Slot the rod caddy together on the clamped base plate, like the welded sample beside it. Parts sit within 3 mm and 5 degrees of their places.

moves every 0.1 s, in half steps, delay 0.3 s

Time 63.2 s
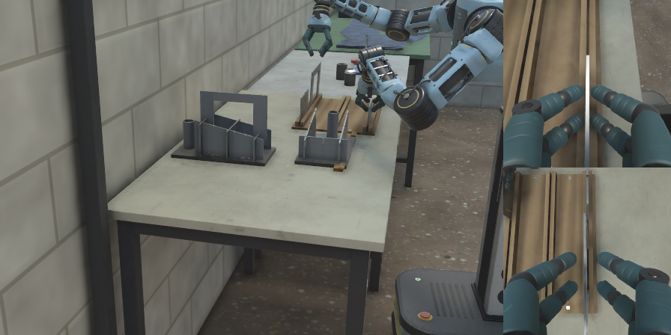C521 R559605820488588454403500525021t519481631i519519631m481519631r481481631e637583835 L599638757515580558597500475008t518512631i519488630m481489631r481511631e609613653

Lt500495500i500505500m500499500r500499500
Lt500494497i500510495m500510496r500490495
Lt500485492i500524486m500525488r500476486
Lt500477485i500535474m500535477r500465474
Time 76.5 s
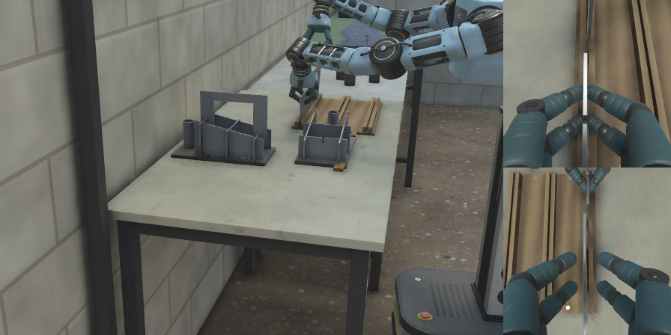C521 R559605820488588454403500525021t519481631i519519631m481519631r481481631e637583835 L546635771515580558597500474000t518505629i519492630m481492629r481506628e597587690

L505464496499498498500
L505434496499494498500
L505408491500482500500e481494458
L509402482500470500500
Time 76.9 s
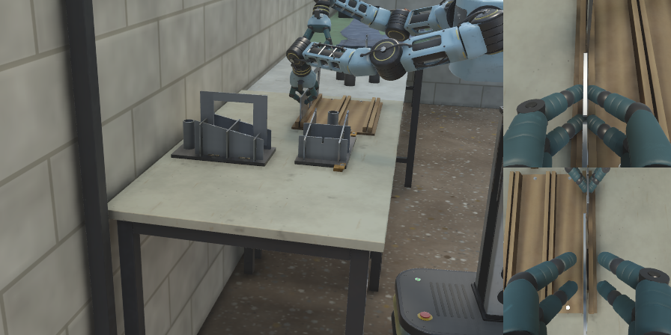C521 R559605820488588454403500525021t519481631i519519631m481519631r481481631e637583835 L546635771515580558597500474000t518505629i519492630m481492629r481506628e597588690

L513408471500462500500
L515418462500458500500
L514432455500456500500
L514442447500456500500
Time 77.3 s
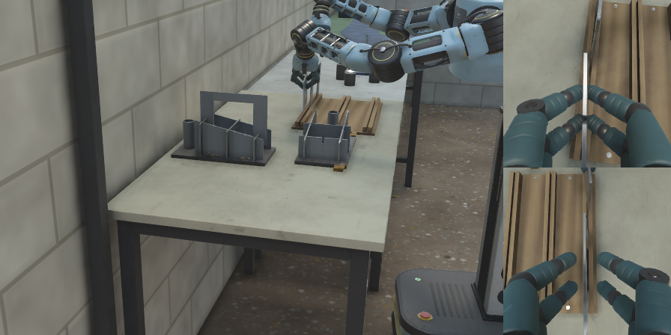C521 R559605820488588454403500525021t519481631i519519631m481519631r481481631e637583835 L546619769508580559599500487000t518505629i519492630m481492629r481506628e594587683

L514452442500456500500
L516460438501458502500
L518472434500458500500
L517482432500458500500
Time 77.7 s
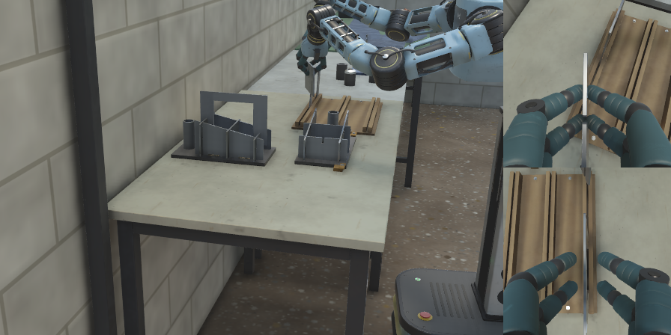C521 R559605820488588454403500525021t519481631i519519631m481519631r481481631e637583835 L548608761491580559599501515000t518505629i519492630m481492629r481506628e593590670

L515488430500456500500
L515494430500456500500
L515496430500456500500
L515498430498456501500e513506456
